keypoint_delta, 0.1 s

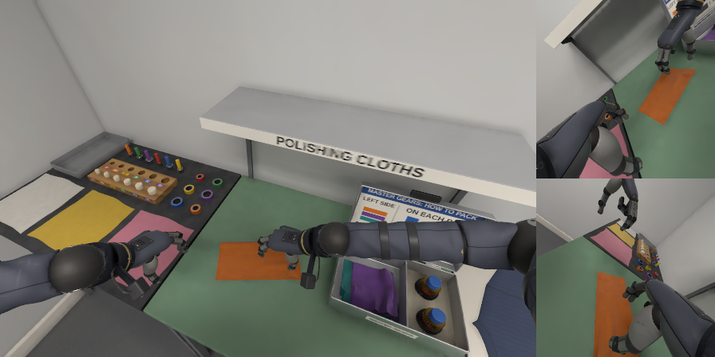R 24 613 327, -11 99 8, -88 -13 46, 70, tips 15 4 124, 24 89 125, 6 90 125, -10 41 66, -21 39 60. L -242 548 282, 5 100 8, -43 9 -90, 70, tips 15 -4 124, 24 -90 125, 6 -89 125, -10 -41 66, -21 -39 60. Head 0 43. Camera 721, 0 68 73, 100 0 0

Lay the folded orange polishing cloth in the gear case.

R488498510506499502498502484t500500500i500500500m500500499r500500499l501500500 L501501500497500497501499505t500501500m500499500r500500500l500500500
